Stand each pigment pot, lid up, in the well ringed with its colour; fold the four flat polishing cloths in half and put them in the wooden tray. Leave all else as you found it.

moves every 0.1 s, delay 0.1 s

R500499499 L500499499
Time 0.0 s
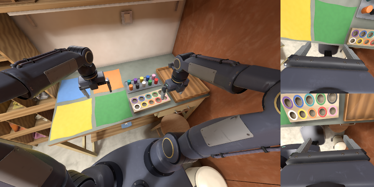C553 R545623337500600500594500534110e568534269 L444615335500600500594500534110e427536261

R499500501
R499501505500500500492
R497503513
R496505522500500500483
R494508531
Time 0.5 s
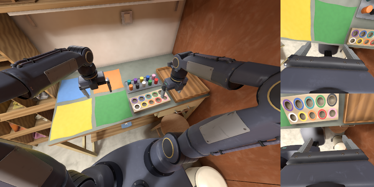C553 R544625343500600500594500534093e567534275 L444615335500600500594500534110e427536262

R493510539501500500490
R491511544
R491511548501500500490
R491511549
R491512549500500500490
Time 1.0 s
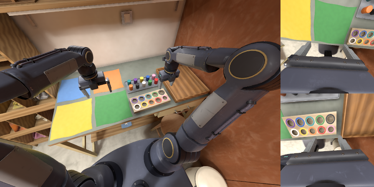C553 R540630366500600500594500534073e563539299 L444615335500600500594500534110e427536261

R490512547
R490512548501500500491
R491511548
R491511547501500500494
R492509541
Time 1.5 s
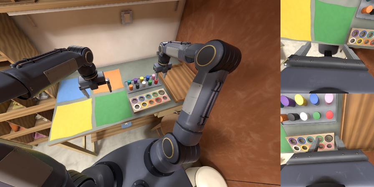C553 R536637391500600499594500534048e556550321 L444615335500600500594500534110e427536261

R494507534
R495505525
R497503514
R498501507
R499500502501500500497
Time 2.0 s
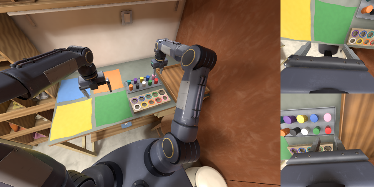C553 R534640403500600500594500534048e552558330 L444615335500600500594500534110e427536261

R500499500500500500497
R500499499
hold
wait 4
R500498498
R500497498
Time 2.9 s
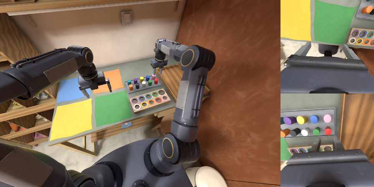C553 R534640403500600500594500534045e552558330 L444615335500600500594500534110e427536261

hold
hold
R499500499
R500504499
R500509499
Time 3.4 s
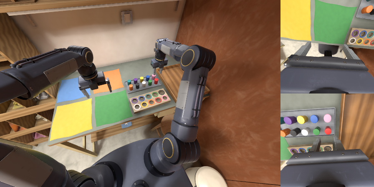C553 R534640403500600500594500534045e552558330 L444615335500600500594500534110e427536261

R501517500
R501524501
R502528500
R502528500
R501526500
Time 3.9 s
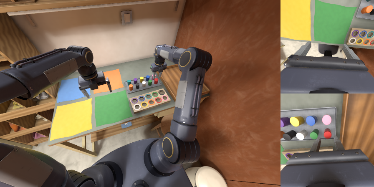C553 R534651404500600500594500534045e552561333 L444615335500600500594500534110e427536261

R499523499
R499517499501500500500
R500512499
R500505499
hold
